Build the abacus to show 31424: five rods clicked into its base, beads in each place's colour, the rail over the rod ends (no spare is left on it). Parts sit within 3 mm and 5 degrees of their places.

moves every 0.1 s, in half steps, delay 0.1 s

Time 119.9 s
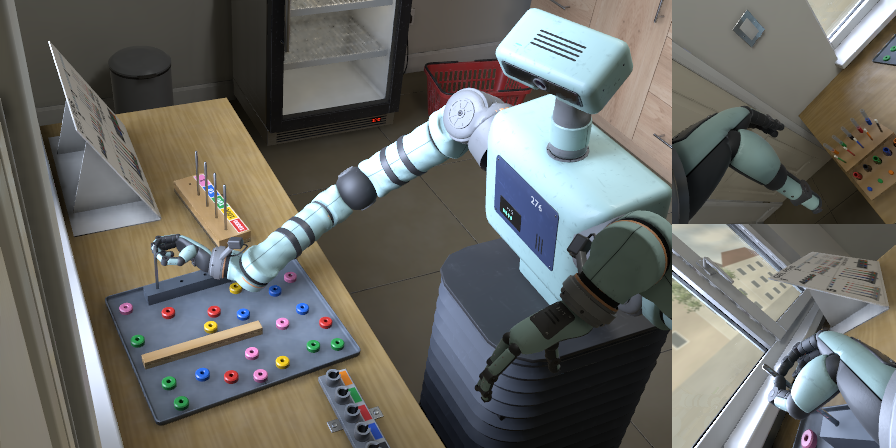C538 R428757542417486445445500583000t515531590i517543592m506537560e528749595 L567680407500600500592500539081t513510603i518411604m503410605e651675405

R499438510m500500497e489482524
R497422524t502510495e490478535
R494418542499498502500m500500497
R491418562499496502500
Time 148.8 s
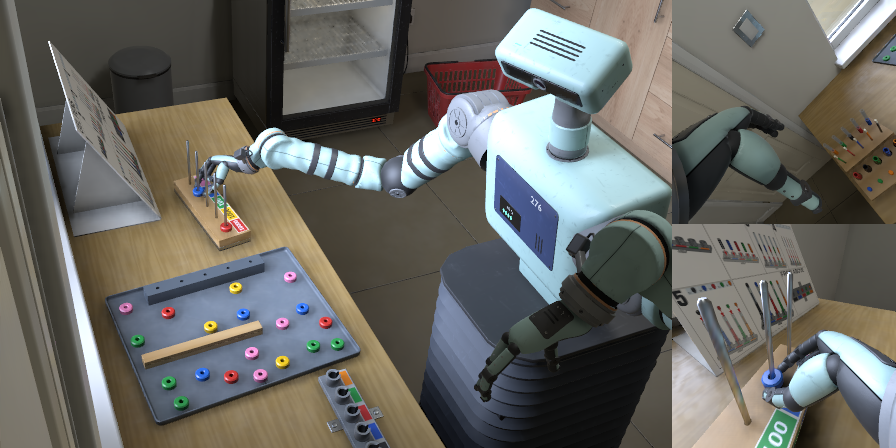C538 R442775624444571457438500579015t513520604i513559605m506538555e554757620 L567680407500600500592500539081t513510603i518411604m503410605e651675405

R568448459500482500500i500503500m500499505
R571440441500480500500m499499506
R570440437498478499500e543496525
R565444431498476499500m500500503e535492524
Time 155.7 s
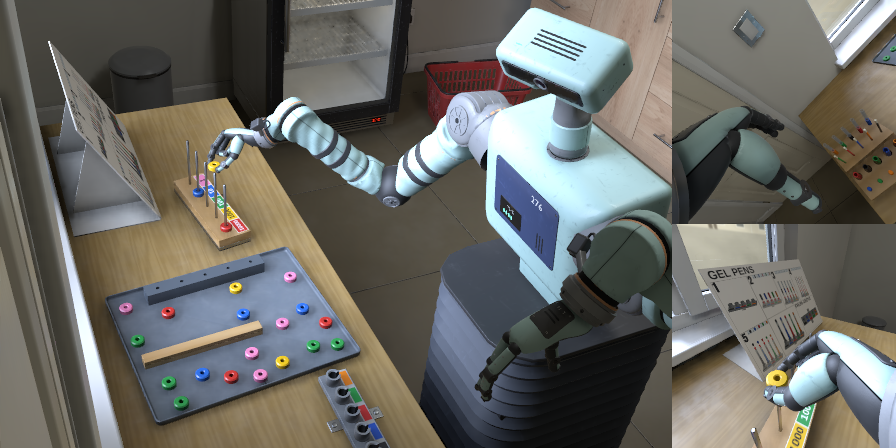C538 R452744603444570456438500579011t513523604i513555605m506537553e550759613 L567680407500600500592500539081t513510603i518411604m503410605e651675405

hold
hold
R502504501
R502512501
R502518501
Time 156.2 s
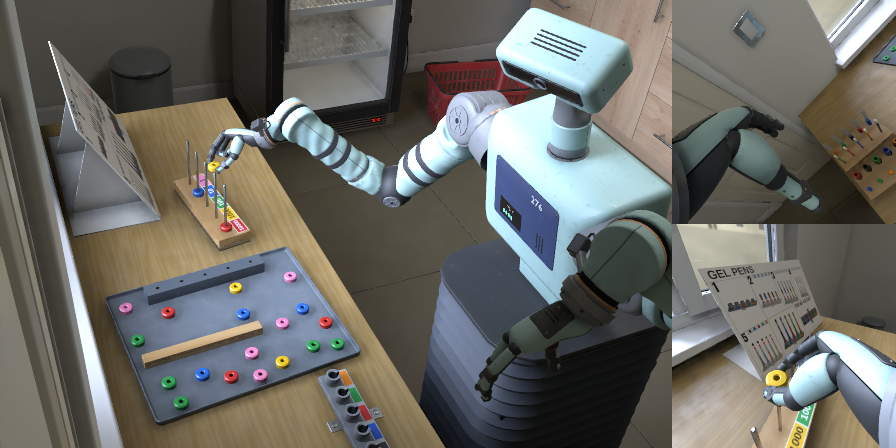C538 R452744603444570456438500579011t513522604i513556605m506537554e550759613 L567680407500600500592500539081t513510603i518411604m503410605e651675405

R502524501
R502538501
R502552501
R501568502
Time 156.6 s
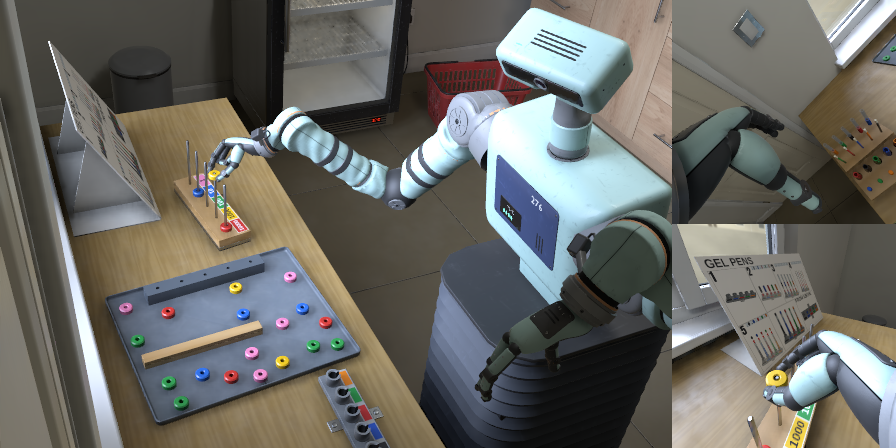C538 R452749602444571456438500579011t514522604i513556605m506537554e553761613 L567680407500600500592500539081t513510603i518411604m503410605e651675405

R502578501e534512504
R504578501
R501570502
R502550501
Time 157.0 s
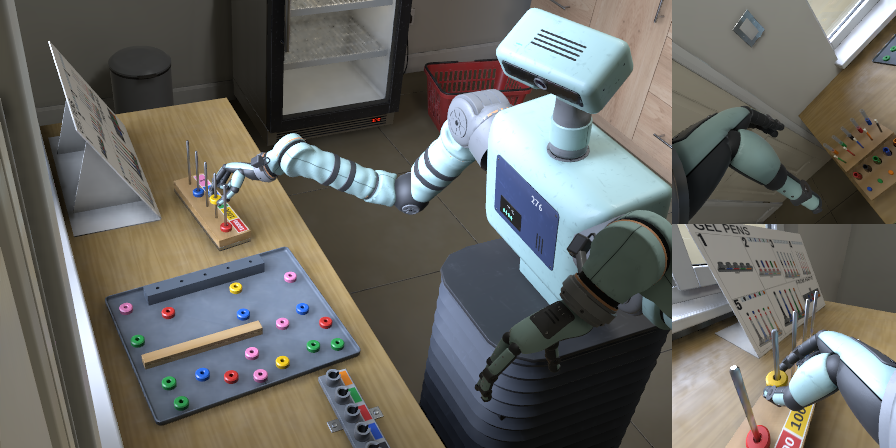C538 R452767602444571456438500579011t514522604i513556605m506537554e560764613 L567680407500600500592500539081t513510603i518411604m503410605e651675405

R502530501
R502510501
hold
R501496502
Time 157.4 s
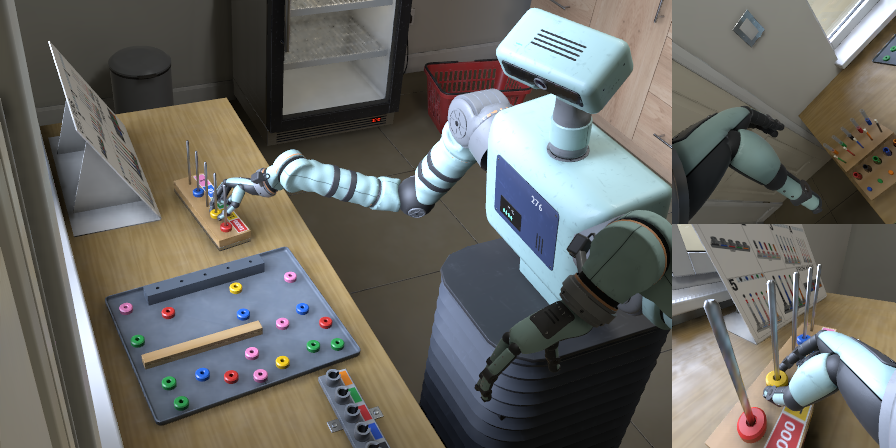C538 R452775602444570456438500579011t514523604i513556605m506537554e563765612 L567680407500600500592500539081t513510603i518411604m503410605e651674405

hold
Rt500504499i500496499
R502498501t500501500i500499500
R502500501t500499500i500501500
Rt500499500i500501500
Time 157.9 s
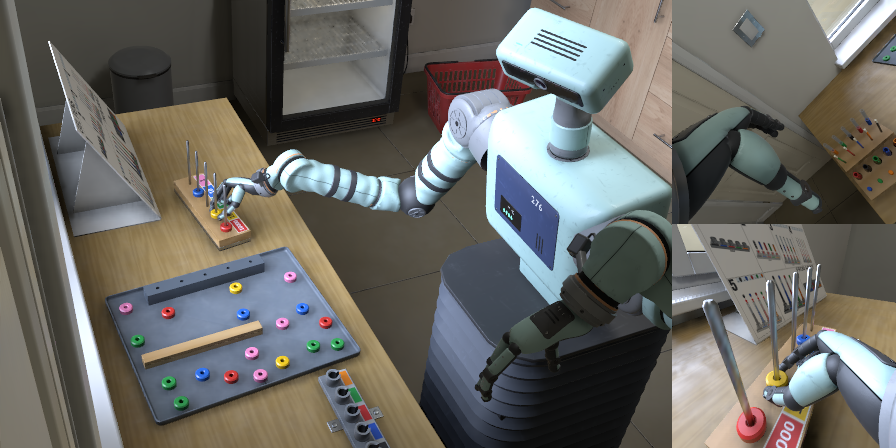C538 R452775602444570456438500579012t513522604i513556605m506537554e563765612 L567680407500600500592500539081t513510603i518411604m503410605e651674405

R503498503t500498500i500502500
R519492514t500497500i500502500
R537480525t500496500i500504500
R541446518500498500500m500500502
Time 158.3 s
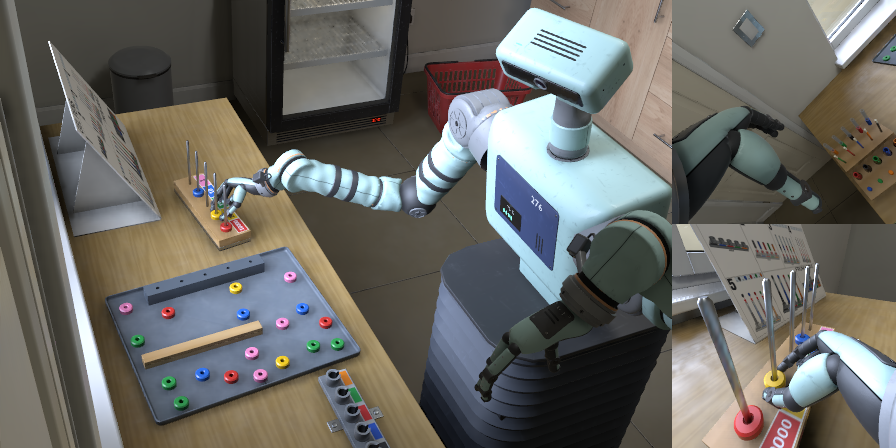C538 R454775604444571456438500579015t513520604i513558606m506537554e564765613 L567680407500600500592500539081t513510603i518411604m503410605e651674405

R536414504500494500500m500499505e504488528
R530398490500492500500m500500505e486484527
R523396477500492500500m499500505e469484514
R504406457500490500500m499500504
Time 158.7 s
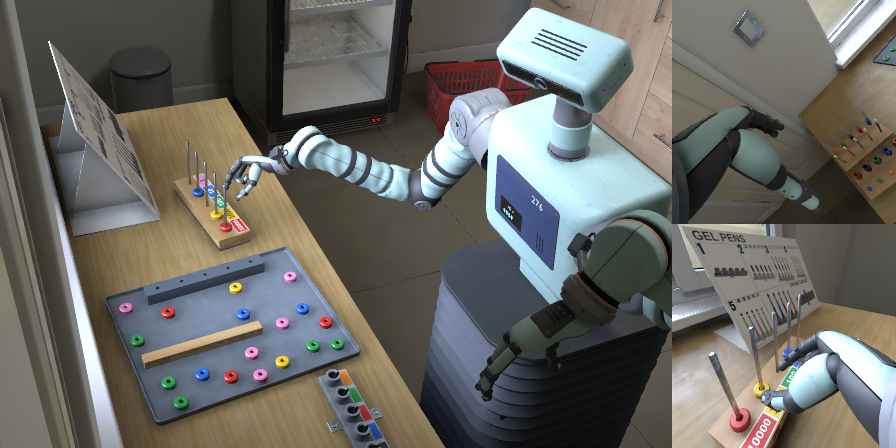C538 R461762605445570455436500577019t513517604i513562606m506537557e566763618 L567680407500600500592500539081t513510603i518411604m503410605e651674406

R483422437500488500500
R464452421500490500500
R450480413500492500500
R442502411500492500500
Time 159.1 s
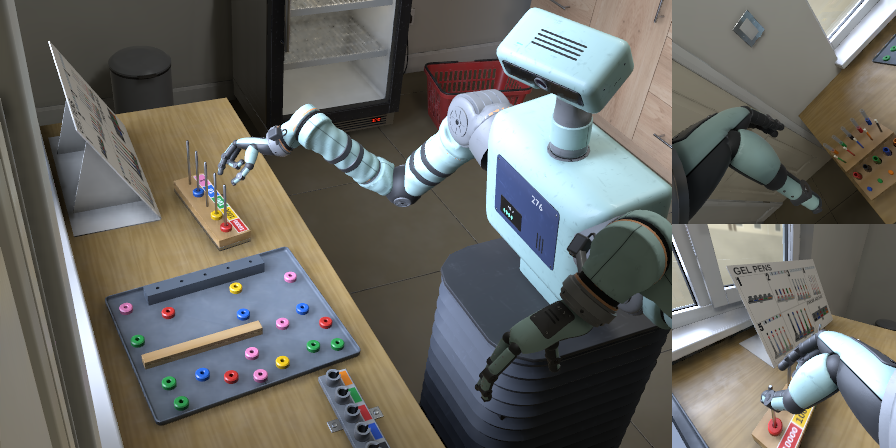C538 R459744592449570451431500572019t513517604i513562606m505536562e553760614 L567680407500600500592500539081t513510603i518411604m503410605e651674406

R439514414500492500500
R441524417500492500500e455486460
R441532421499492502500
R443542423498492501500
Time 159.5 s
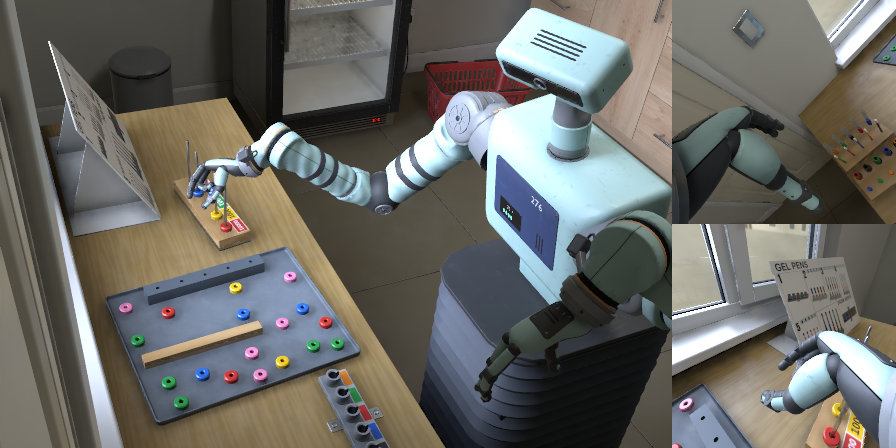C538 R445747572452571448426500568020t513517604i513562606m505536562e541757604 L567680407500600500592500539081t513510603i518411604m503410605e651675405

R446550426498494499500
R447558429500494500500
R448564433499494502500
R451566438499494502500
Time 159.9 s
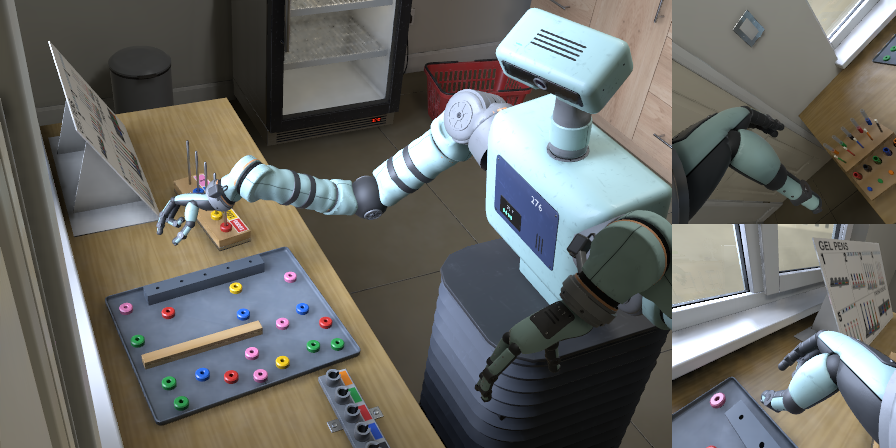C538 R434756558455571446423501564020t513517604i513562606m505536562e534754594 L567680407500600500592500539081t513510603i518411604m503410605e651675405

R456566442499494502500
R467552455499494502500
R479534471
R491516489
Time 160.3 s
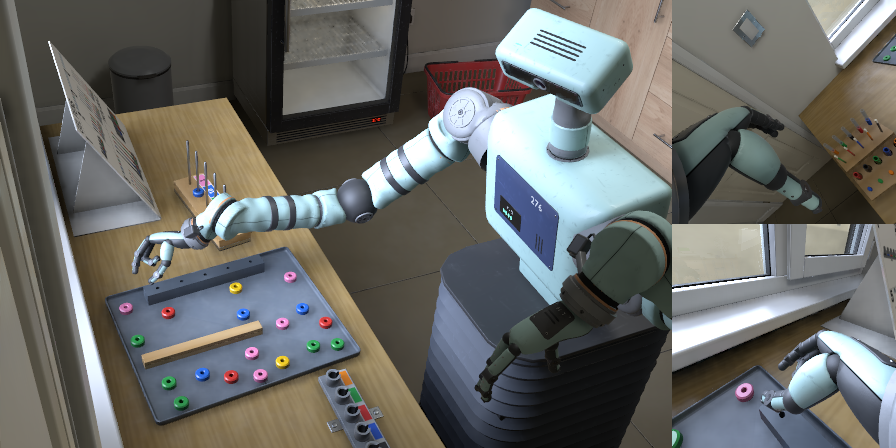C538 R423772543458571444420500560020t513517604i513562606m505536562e528750585 L567680407500600500592500539081t513510603i518411604m503410605e651675405

hold
hold
hold
hold
R492508485
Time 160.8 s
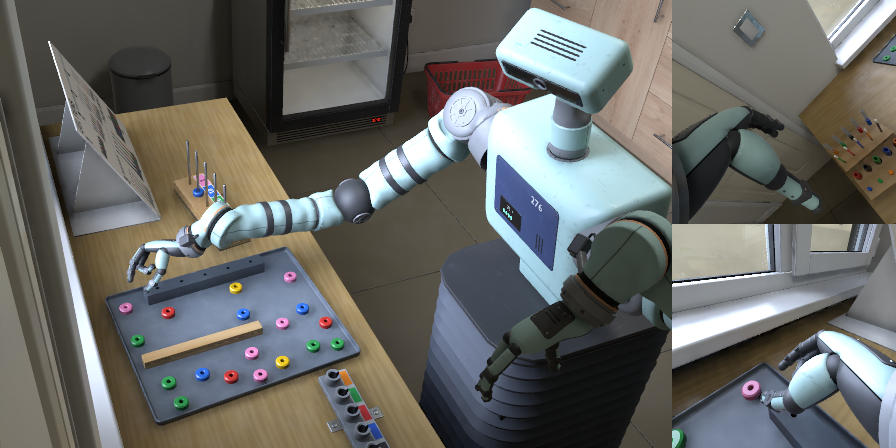C538 R421774541457571443420500560020t513517604i513562606m505536562e527749583 L567680407500600500592500539081t513510603i518411604m503410605e651675405

R481516472
R478522469
R481526472
R487524480
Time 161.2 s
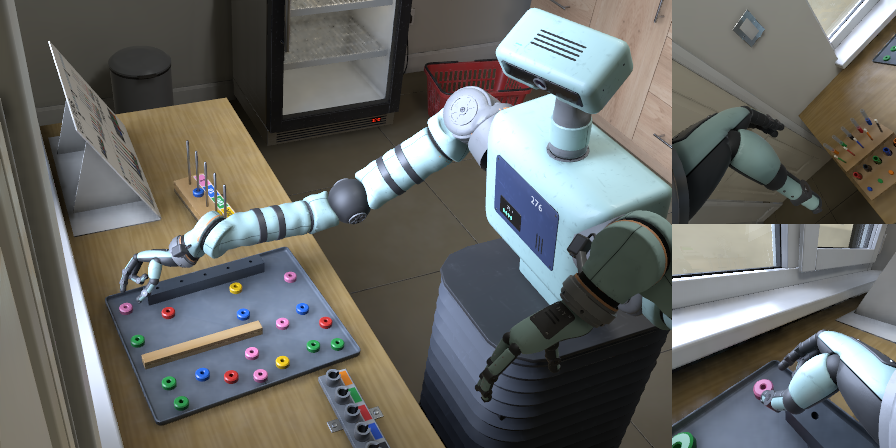C538 R418778536458571443420500560020t513517604i513562606m505536562e523745578 L567680407500600500592500539081t513510603i518411604m503410605e651675405

R494518492
R501508498
hold
hold
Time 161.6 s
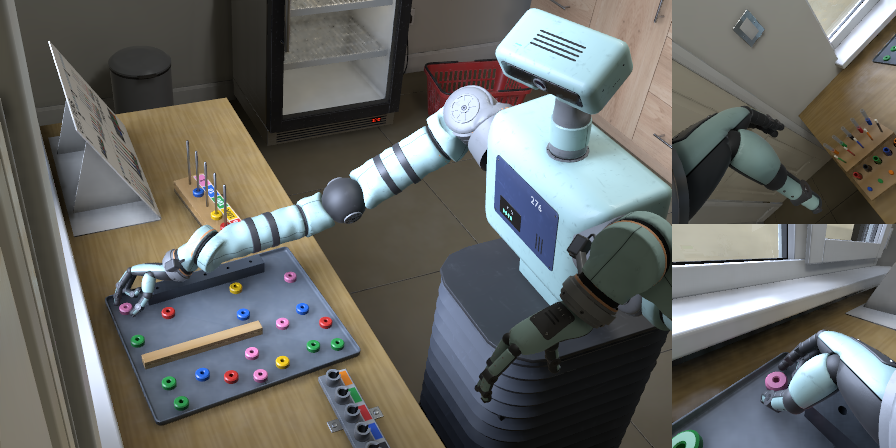C538 R416783533457571443420500560020t513517604i513562606m505536562e521741573 L567680407500600500592500539081t513510603i518411604m503410605e651675405

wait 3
R503496503
hold
R503496503
hold
hold
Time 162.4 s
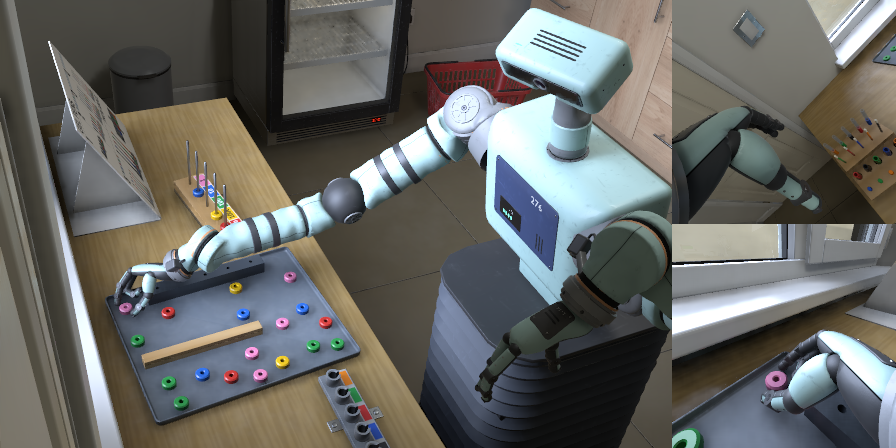C538 R416783533457571443420500560020t513517604i513562606m505536562e521741573 L567680407500600500592500539081t513510603i518411604m503410605e651675405

Rt500502500i500496500
Rt500508500i500494500
Rt500510500
Rt500504500i500494500
Rt500499500i500497499
Rt500503499i501492498
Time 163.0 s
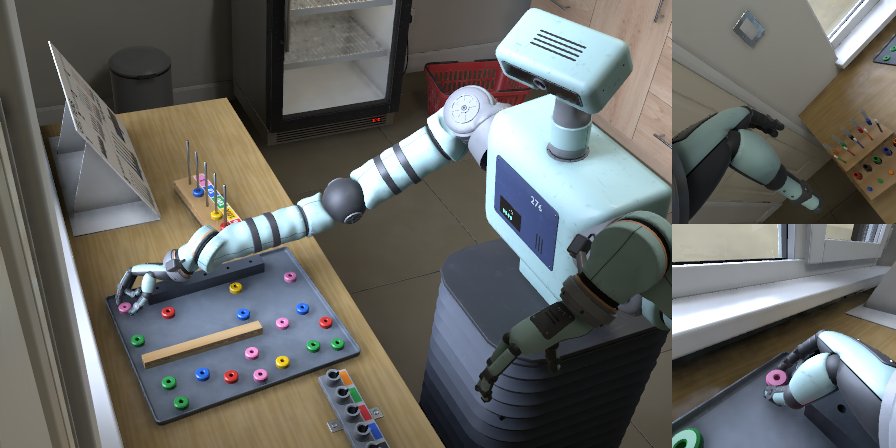C538 R416783533457571443420500560011t513523605i513558606m505536562e521741573 L567680407500600500592500539081t513510603i518411604m503410605e651675405

Rt500510497i501489496m500500497
Rt501514496i502488496
R503492503t501514496
R503474503500498500500i501488497m500500497
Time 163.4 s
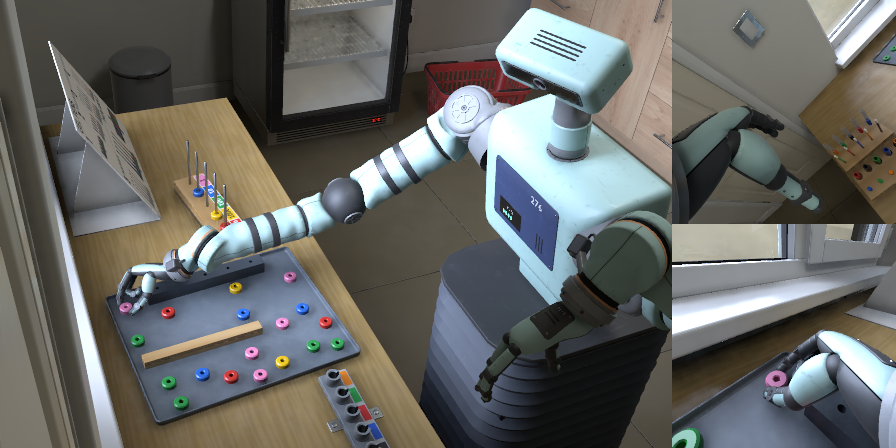C538 R416783533457571443420500560011t513522604i513555605m505537560e521741573 L567680407500600500592500539081t513510603i518411604m503410605e651675405

R504452509e498502520
R507438535500500500500m500500497
R511434563500502500500
R516438583i502487496m500500498
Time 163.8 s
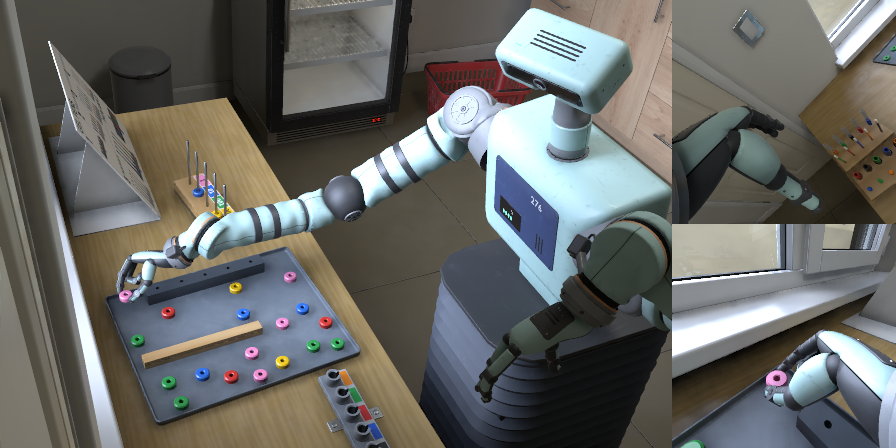C538 R416774536458571443420500560010t513523604i512555605m505537557e522743578 L567680407500600500592500539081t513510603i518411604m503410605e651675405

R517444592m500500498
R516450596500502500500
R516456598e514500568
R517462601m500501499e515496573
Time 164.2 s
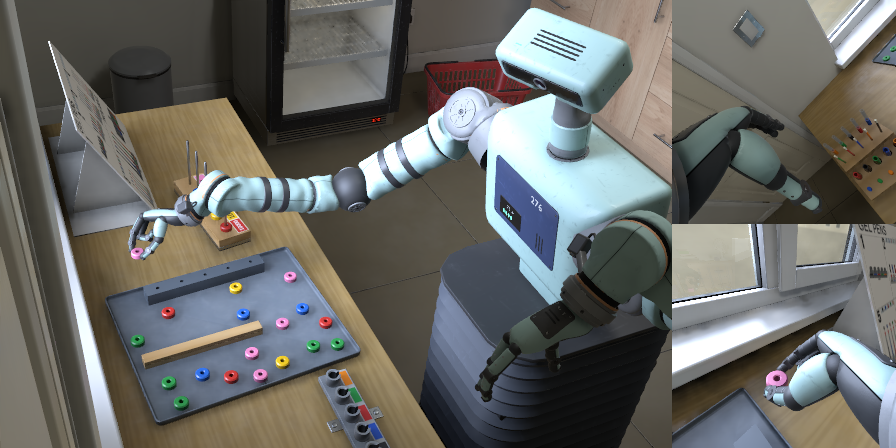C538 R420762555457571444421500561010t513523604i512555605m505537554e526747592 L567680407500600500592500539081t513510603i518411604m503410605e651675405

R519464603498502499500
R519466603
R517466602
R517466601500502500500
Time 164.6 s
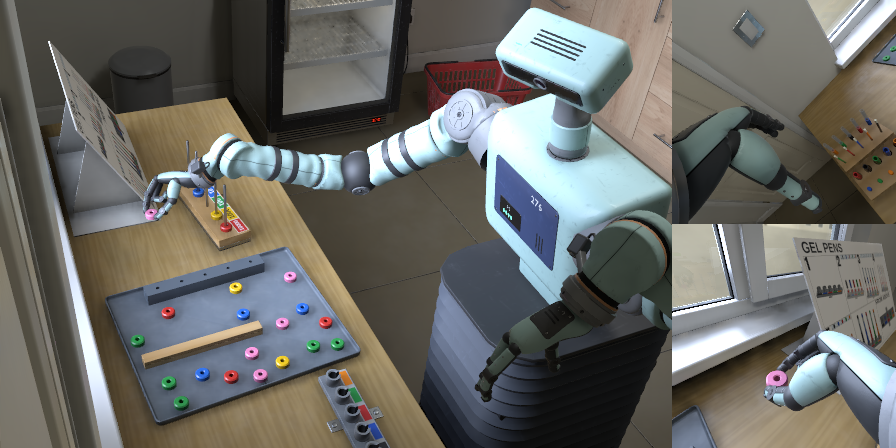C538 R424755577456570444421500562010t513523604i512555605m505538553e530746608 L567680407500600500592500539081t513510603i518411604m503410605e651675405

R517466601
R517466601
R519466601500502500500
R519472601
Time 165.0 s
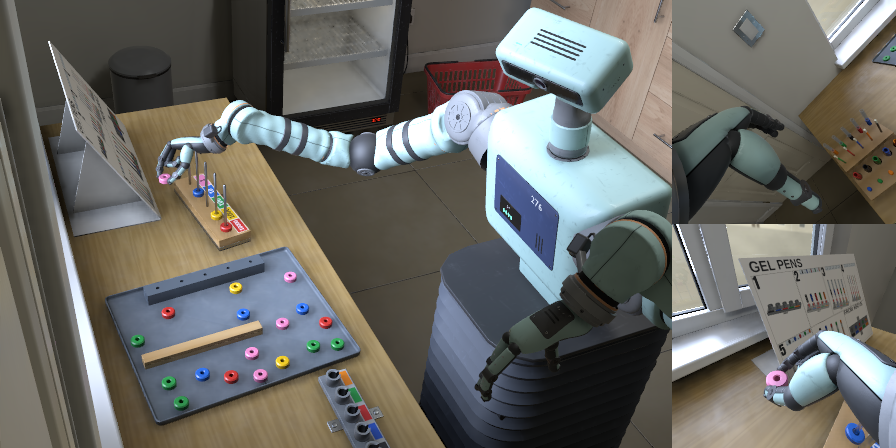C538 R427748599456570444422500562011t513523604i512555605m505538553e534742621 L567680407500600500592500539081t513510603i518411604m503410605e651675405

R519478603
R519486603500502500500
R518494597
R514498575502502501500
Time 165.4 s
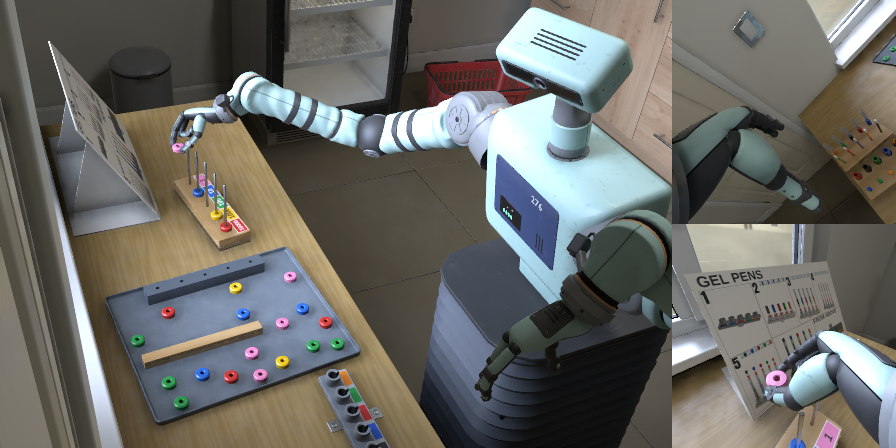C538 R430744619455570445422500563011t513523604i512555605m505538553e539737632 L567680407500600500592500539081t513510603i518411604m503410605e651675405

R509500548
R506500524
hold
hold
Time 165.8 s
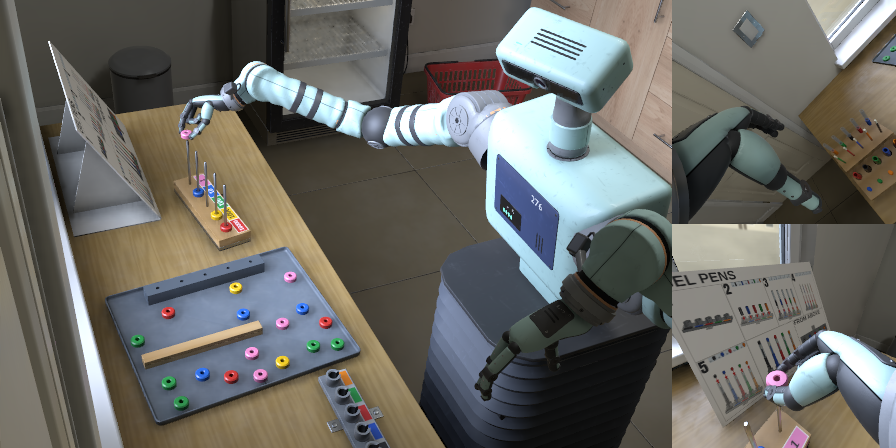C538 R433744633455571445423500564011t513523604i512555605m505538553e542735635 L567680407500600500592500539081t513510603i518411604m503410605e651674405

hold
hold
hold
R502496499
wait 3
R502504499
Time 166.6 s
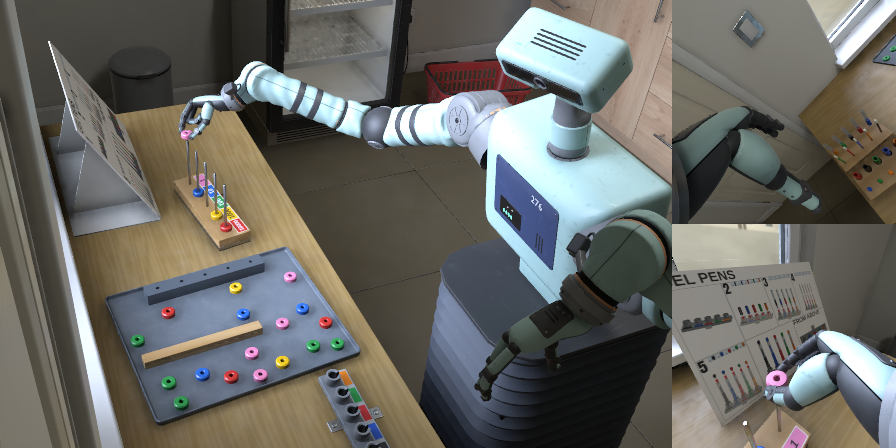C538 R433744633455571446423500564011t513523604i512555605m505538553e542735635 L567680407500600500592500539081t513510603i518411604m503410605e651674405

R502512499
R502518499
R502522499
R502534501t499513496m500500499
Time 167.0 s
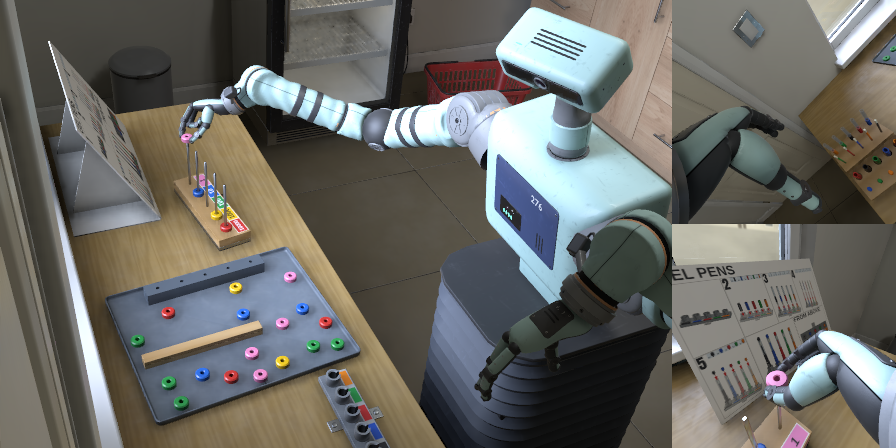C538 R433746633455571446423500564011t513523604i512555605m505538553e542737635 L567680407500600500592500539081t513510603i518411604m503410605e651674405

R502552501
R502568501
R502578499
R502578501t502512497
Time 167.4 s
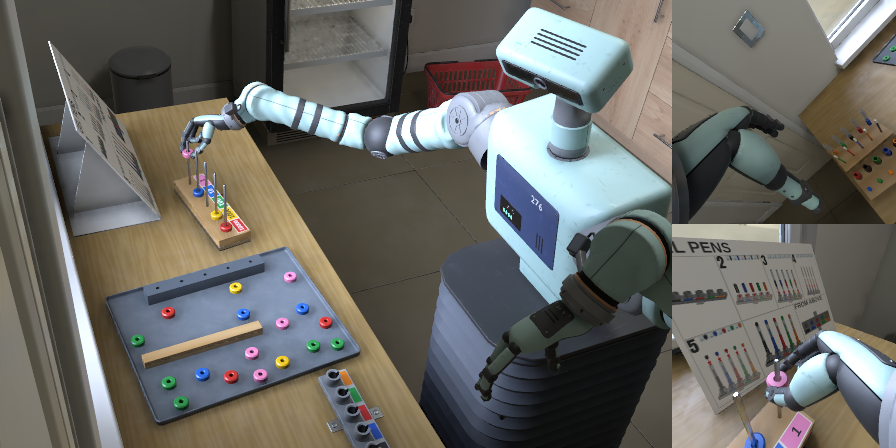C538 R433759633455571446423500564010t511523604i512555605m505538553e543741632 L567680407500600500592500539081t513510603i518411604m503410605e651674405

R502570501
R504548499
R504526501
R502510501
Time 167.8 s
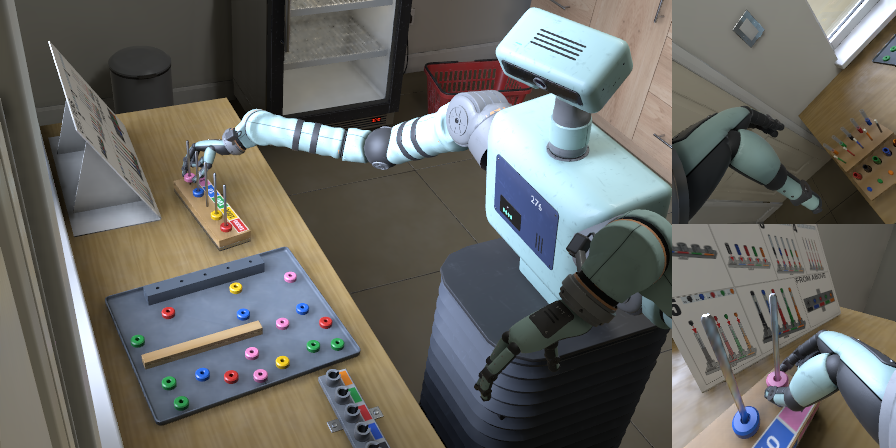C538 R433774633455571446423500564011t512523604i513555605m505538552e544745629 L567680407500600500592500539081t513510603i518411604m503410605e651674405

hold
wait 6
Rt501507499i501494499
R502498501t500501500i500499500
R502500501t500499500i500501500
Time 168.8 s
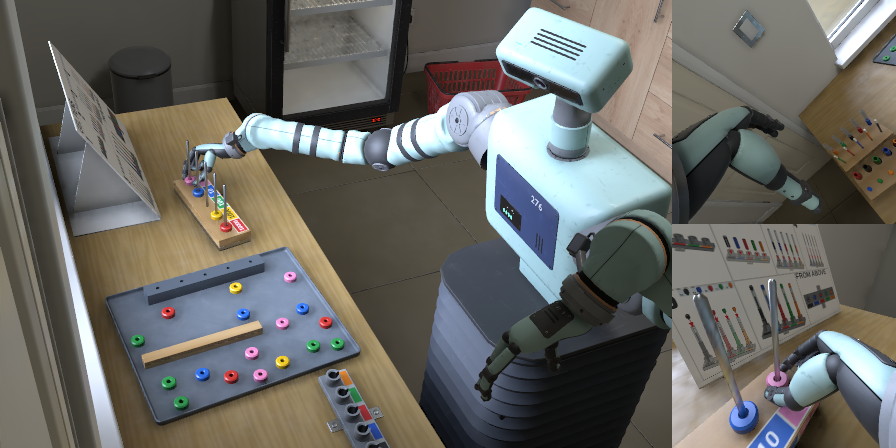C538 R433776633455571446423500564011t512523604i512555605m505538552e544745628 L567680407500600500592500539081t513510603i518411604m503410605e651674405

R503498503t500498500i500501500
R517492515t500498500i500502500
R534482526t500497500i500503500
R554460507502498499500t500496500i500505500m500499504
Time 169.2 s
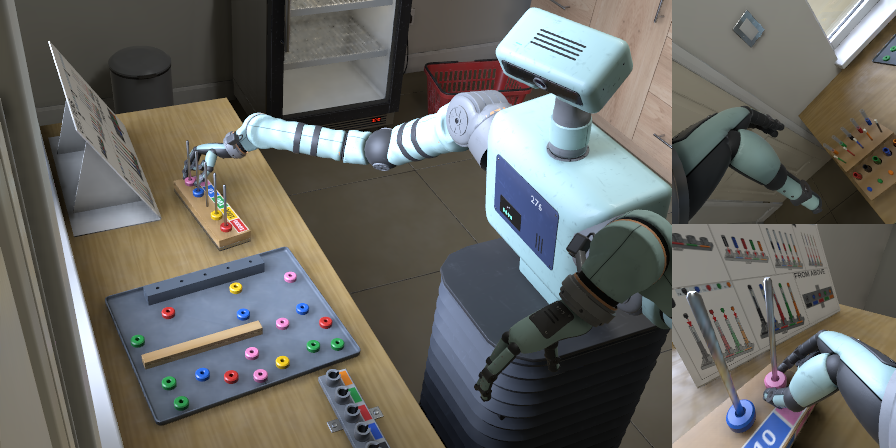C538 R434775634455571446423500564014t512521604i512557605m505538552e545745629 L567680407500600500592500539081t513510603i518411604m503410605e651674405

R565440475503496497500m500500505
R571438449505494495500m500500506
R569450432505494495500m500500505
R564468421505494495500m500500504
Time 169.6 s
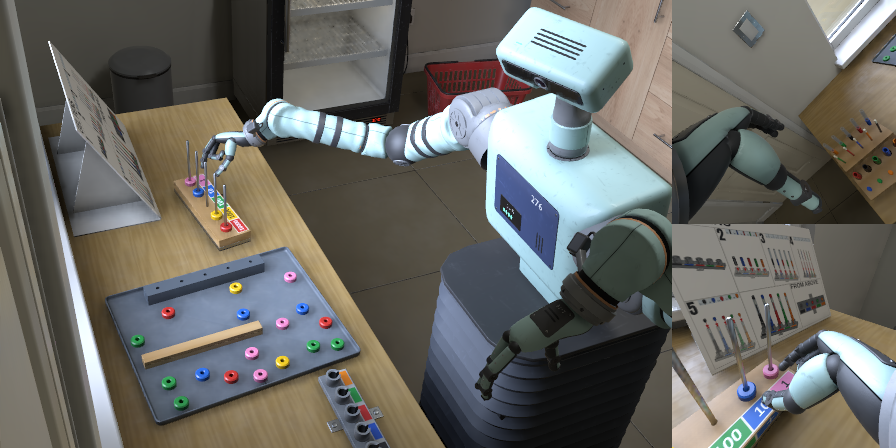C538 R447765631457573447422499562020t512517604i512562605m505537557e558746636 L567680407500600500592500539081t513510603i518411604m503410605e651674406

R560484413506492493500m500500502
R553500407506492493500m500500502
R548512404505494495500
R547518401505494495500
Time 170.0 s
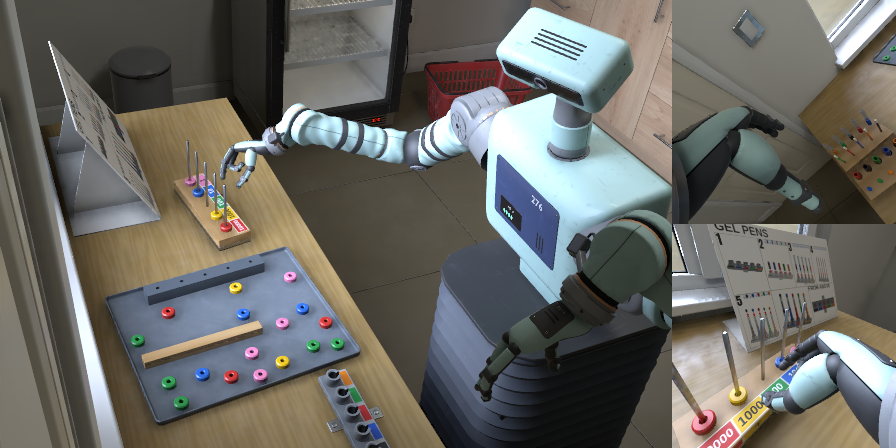C538 R460762612462578450419499559020t512517604i512563606m505537561e566750636 L567680407500600500592500539081t513510603i518411604m503410605e651674406

R547520401505492495500m500500501
R546520403504494495500
R546518405504494495500
R548514405505494495500
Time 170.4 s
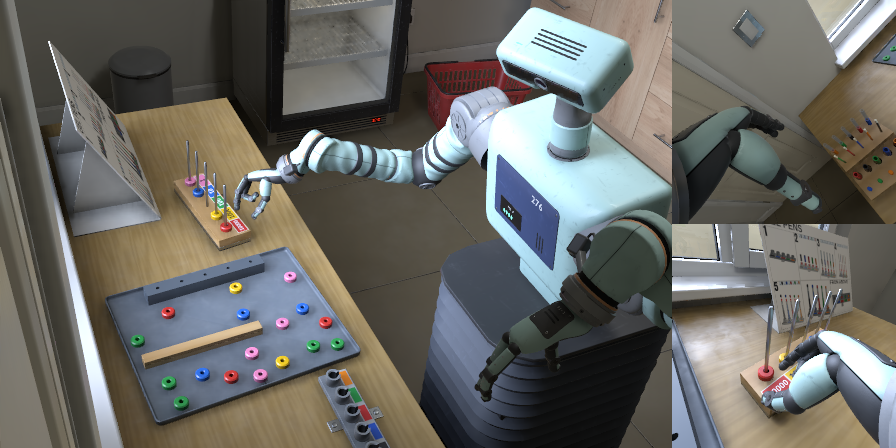C538 R470767591466581452417499556020t512517604i512563606m505536562e569758628 L567680407500600500592500539081t513510603i518411604m503410605e651674406

R550512404505494497500
R550512406505494495500
R550510406505494495500
R552508407505494495500
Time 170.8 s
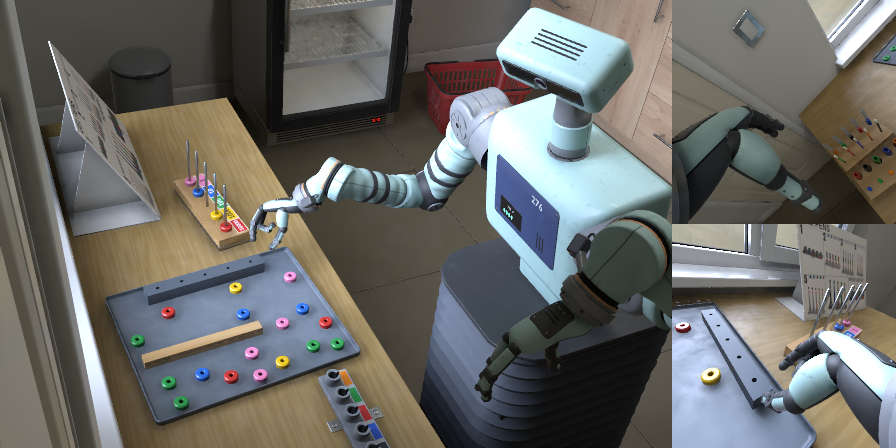C538 R481770570470584455415499553020t512517604i512563606m505536562e571765616 L567680407500600500592500539081t513510603i518411604m503410605e651674406

R553506407505494495500
R553502407505494495500e507518433
R553500407505494495500e504514437
R553500409505496495500e491508450
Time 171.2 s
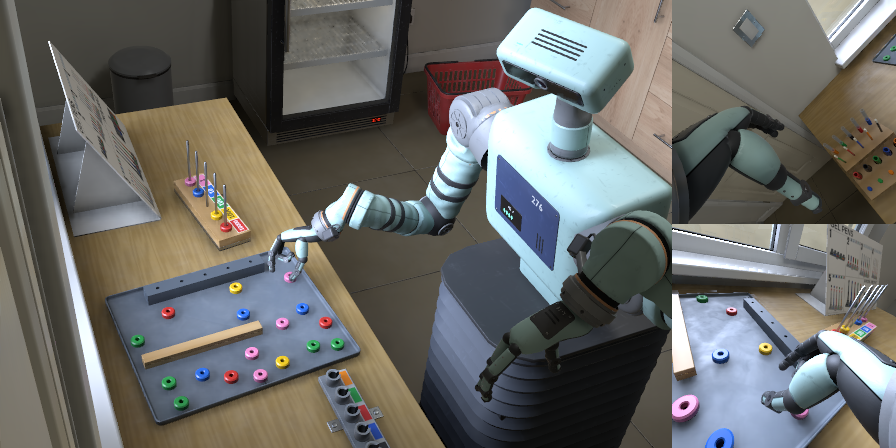C538 R492772549475587458413499550020t512517604i512563606m505536562e573770601 L567680407500600500592500539081t513510603i518411604m503410605e651674406

R555502410504496495500e476502462
R554502411504494495500e467498463
R551500417505494495500e466496459
R539500436e480498459
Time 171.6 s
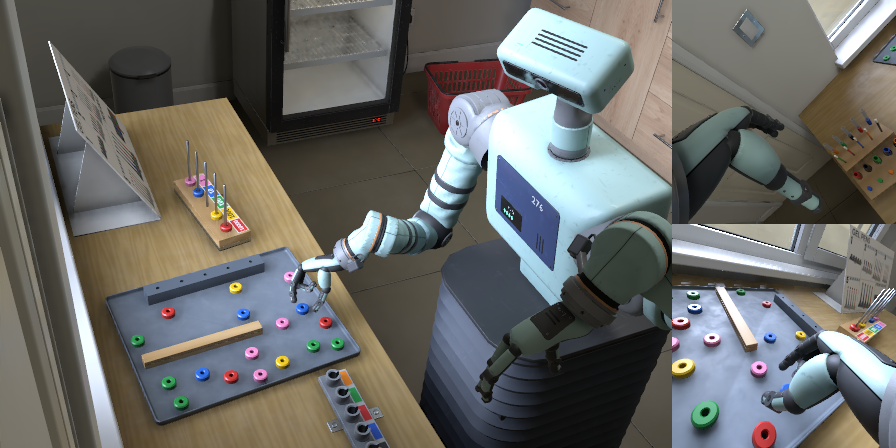C538 R504773529478589460412499547020t512517604i512563606m505536562e569771591 L567680407500600500592500539081t513510603i518411604m503410605e651674406

R527498458501496496500e496500463
R514498479
hold
R501498502500500500500
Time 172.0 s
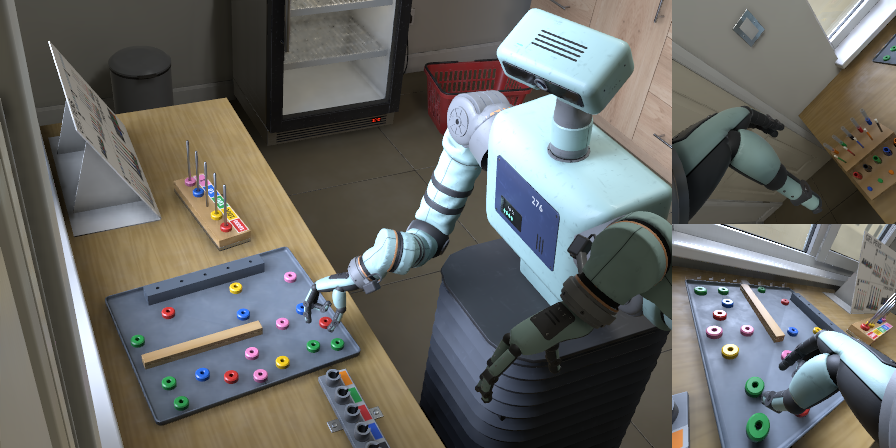C538 R511773518481591462411500545020t512517604i512563606m505536562e567771584 L567680407500600500592500539081t513510603i518411604m503410605e651674406

hold
R499500502
R494510492
R488520484
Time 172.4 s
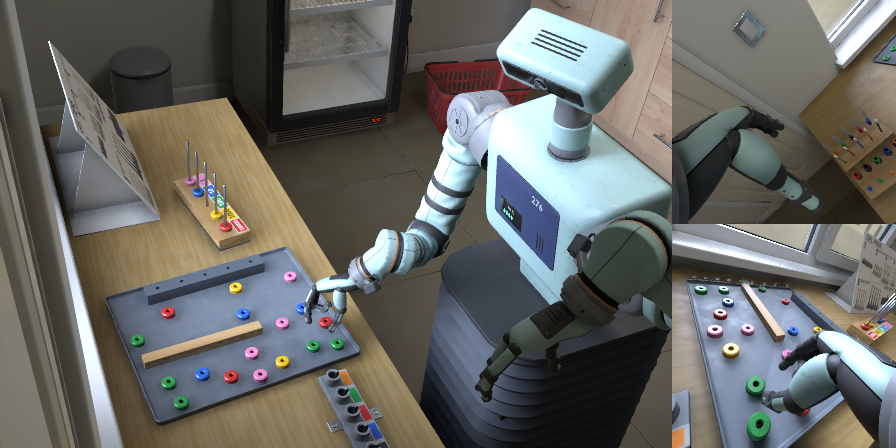C538 R511774518481591462411500545020t512517604i512563606m505536562e567771584 L567680407500600500592500539081t513510603i518411604m503410605e651674406

R488526482
R491528487
R494524492
R497518495e488496507
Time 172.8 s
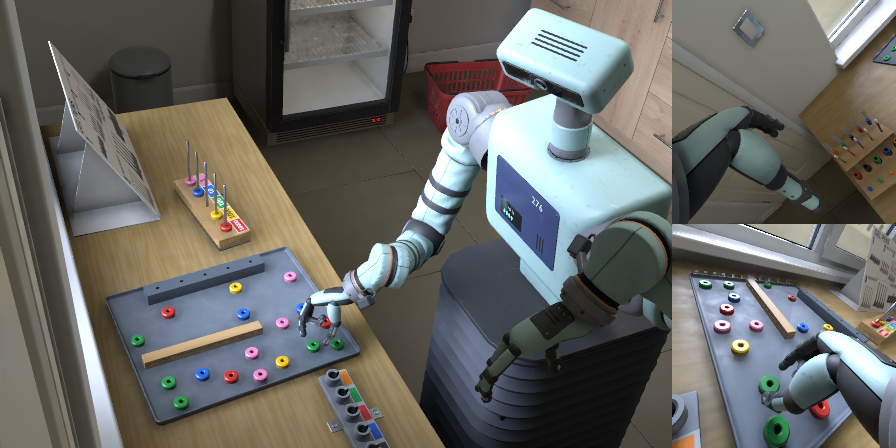C538 R508779514481591462411500545020t512517604i512563606m505536562e565770583 L567680407500600500592500539081t513510603i518411604m503410605e651674406

R500510500
hold
R501498502
hold
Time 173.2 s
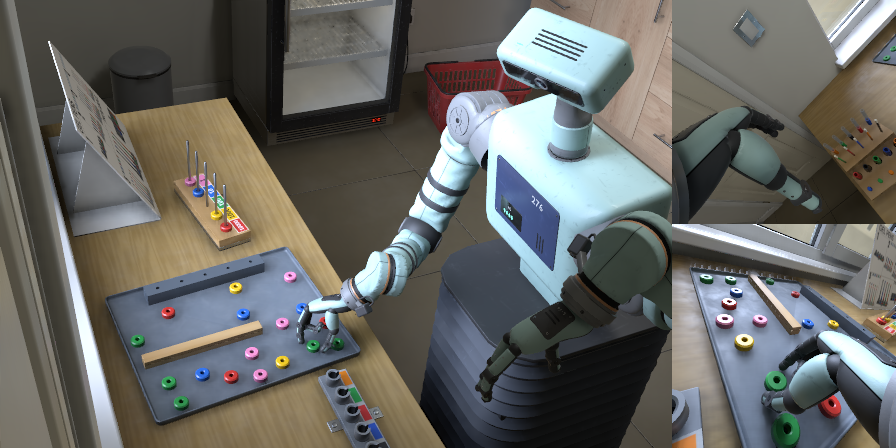C538 R508782513481591462411500545020t512517604i512563606m505536562e563770585 L567680407500600500592500539081t513510603i518411604m503410605e651674405

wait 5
Rt500505500i500494500
Rt501510500i501489500
Rt501504499i501495499
Rt500501500i500498500
Rt500504499i500494498
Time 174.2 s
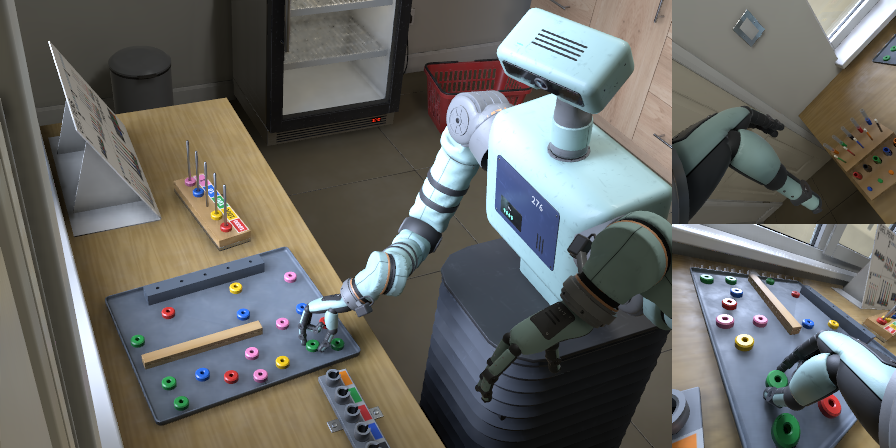C538 R508782513481591462411500545012t513522605i513557606m505537562e563770585 L567680407500600500592500539081t513510603i518411604m503410605e651674406

Rt501509498i501489497m500500498
Rt501514497i502485496m500500497
Rt501514496i502487496
R499486504m500500497
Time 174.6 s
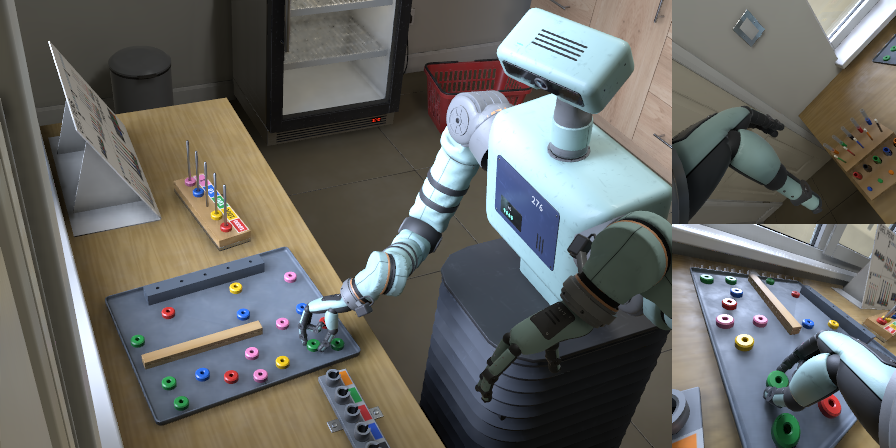C538 R508782513481591462411500545011t513522604i513554605m505537561e563770585 L567680407500600500592500539081t513510603i518411604m503410605e651674406

R498462508
R485448525500504500500m500500497e493498488
R460448551500510500500e473492509
R444454571500514500500e467490520
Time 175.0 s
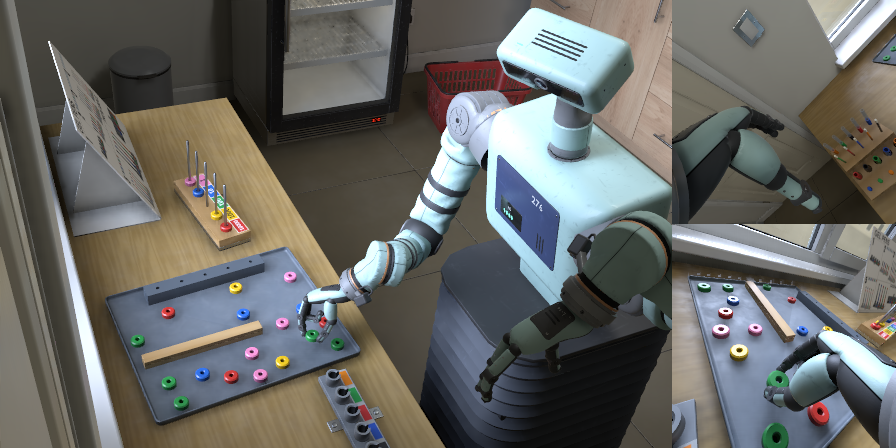C538 R506776516481591462411500546010t513523604i513554605m505537558e563770583 L567680407500600500592500539081t513510603i518411604m503410605e651674406

R438458580500516500500m500500498e474492520
R435460581500518500500e475492514
R436460579501518502500e479492507
R438460580501516502500m500500498
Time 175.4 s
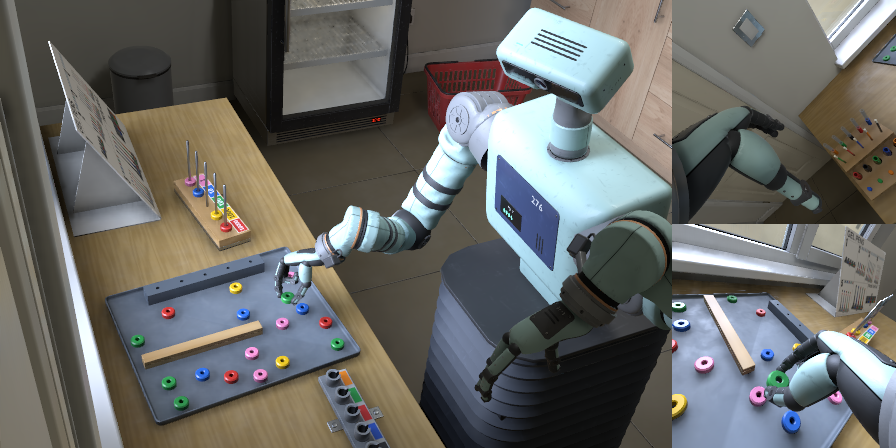C538 R492767532477591464417501556010t513523604i513554605m505537555e557768587 L567680407500600500592500539081t513510603i518411604m503410605e651674406

R437460582500516500500
R437460584500518500500e462484510
R435460583501518502500e456480517
R435460581501516502500e456476517
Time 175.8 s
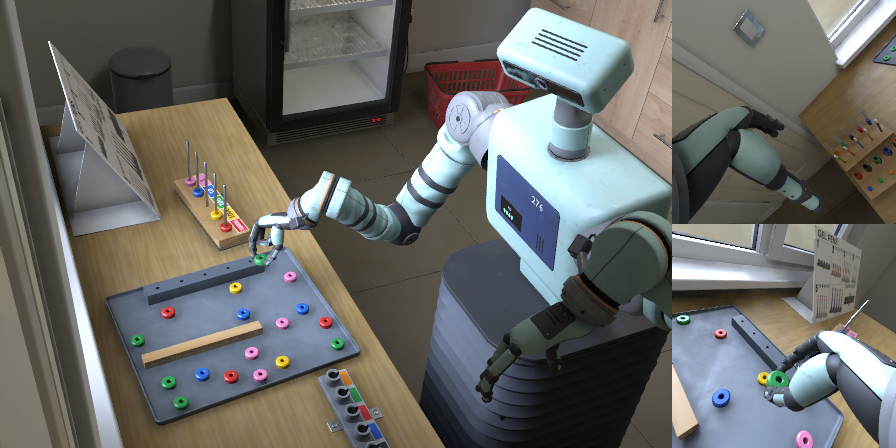C538 R478759550473591467424501565010t513523604i513554605m505537553e551766589 L567680407500600500592500539081t513510603i518411604m503410605e651674405

R437460582502516501500e455474518
R437460582502518501500e452470522
R437460582499518502500e452466524
R437460582499516502500e455462527
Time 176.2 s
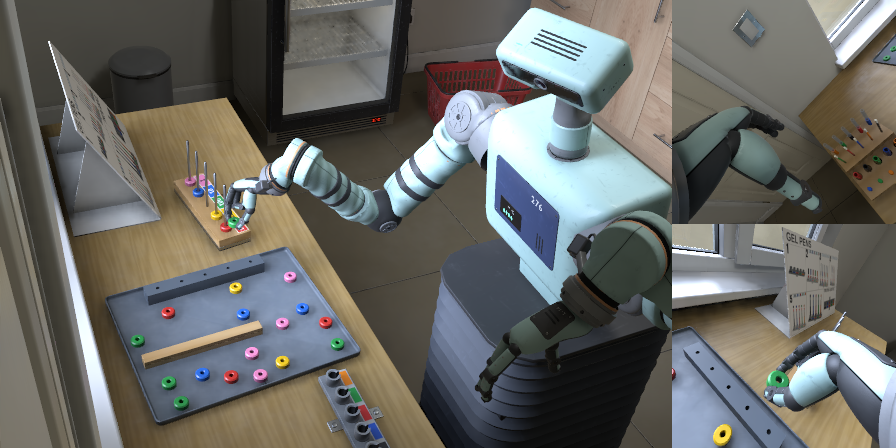C538 R464751567469591472433500574010t513523604i513554605m505537553e541760592 L567680407500600500592500539081t513510603i518411604m503410605e651675405

R439462584501516502500e456460531
R445468590502518501500e464462538
R456478598502518501500e475466545
R469486603501518502500e488472551
